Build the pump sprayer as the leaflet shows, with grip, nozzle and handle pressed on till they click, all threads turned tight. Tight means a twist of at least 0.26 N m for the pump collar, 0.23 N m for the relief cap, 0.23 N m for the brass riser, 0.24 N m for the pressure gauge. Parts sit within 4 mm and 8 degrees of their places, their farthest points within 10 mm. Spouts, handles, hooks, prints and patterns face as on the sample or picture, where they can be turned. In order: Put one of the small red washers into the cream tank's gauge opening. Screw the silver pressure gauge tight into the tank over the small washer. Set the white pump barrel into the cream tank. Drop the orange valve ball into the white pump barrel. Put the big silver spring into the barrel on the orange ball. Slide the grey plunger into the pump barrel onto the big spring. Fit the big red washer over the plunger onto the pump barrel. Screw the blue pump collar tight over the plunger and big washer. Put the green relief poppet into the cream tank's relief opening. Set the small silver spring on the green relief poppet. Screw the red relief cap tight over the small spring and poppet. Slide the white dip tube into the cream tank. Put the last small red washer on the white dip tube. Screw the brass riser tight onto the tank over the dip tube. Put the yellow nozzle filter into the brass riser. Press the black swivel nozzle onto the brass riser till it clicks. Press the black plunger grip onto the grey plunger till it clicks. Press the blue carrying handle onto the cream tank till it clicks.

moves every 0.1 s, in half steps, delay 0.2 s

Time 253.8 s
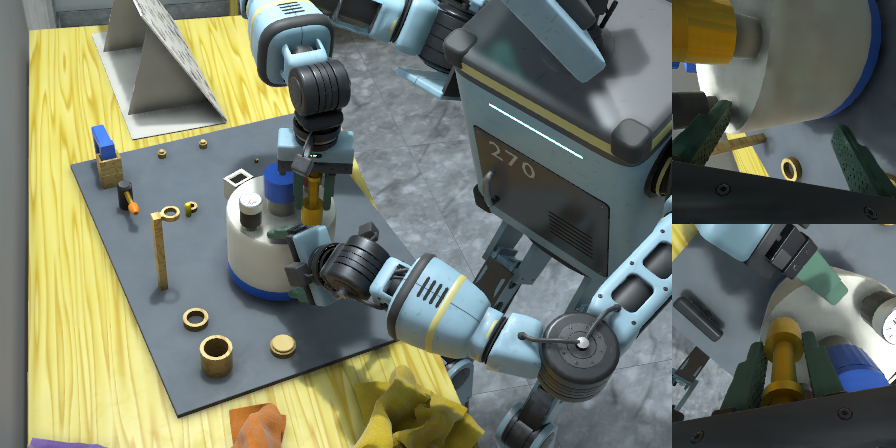C542 R505727513499600500400499510032e479665586 L493747502450560562537580453091e591718434

R500506500500610500500
R500506500500608500500
R500506500500608500500e504486500
R500504500500612500500
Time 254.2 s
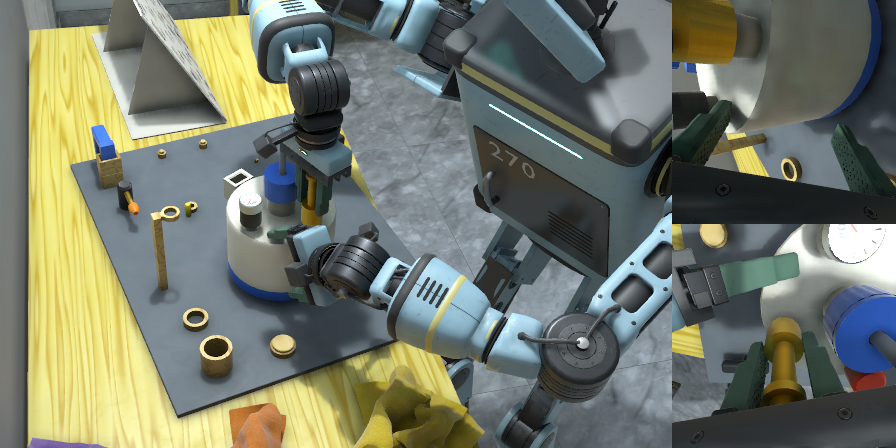C542 R505727513499600500441500580032e480663586 L493747502450560563537580453091e591718434

R500504500500612500500
R500502500500610500500e506484499
R500500500500608500500
R500498500500602500510
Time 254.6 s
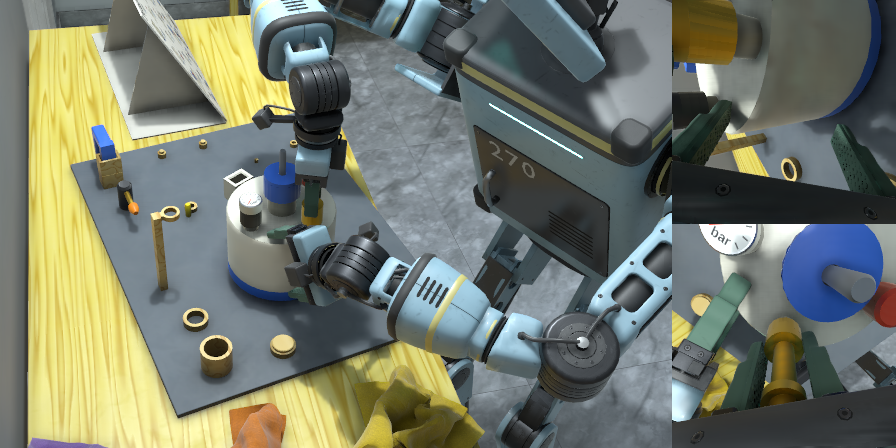C542 R505727513499600500520501598032e481660586 L493747502450560562537580453091e591718434

R500498500500564500507
R500498500500522500500
hold
R498500500500492500500
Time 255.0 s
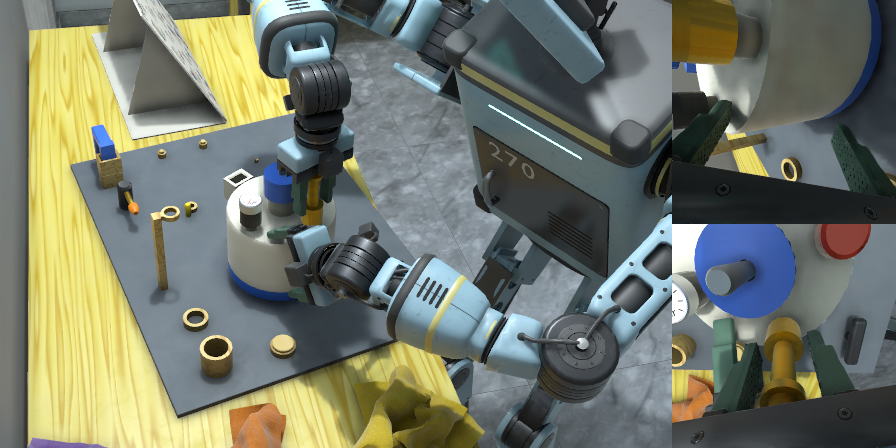C542 R505727513499600500577501564040e482657585 L493747502450560563537580453091e591718434

R498500500500454500500e498504502
R498502500500412500500
R498502500500394500500e496512500
R500502500500392498500
